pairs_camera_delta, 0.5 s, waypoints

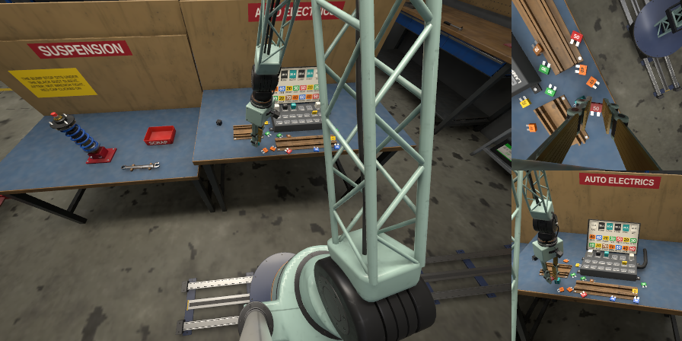R 5 -159 901, -7 51 86, -49 73 -48, 28. Base. Camera 1584, 0 -57 -82

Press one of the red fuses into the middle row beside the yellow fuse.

position x=+47 y=-87 z=-65 rotation rx=-5.9 ry=+8.6 rz=+37.7 grip=-10 | base forward=+0 left=+0 turn_left=+0.0
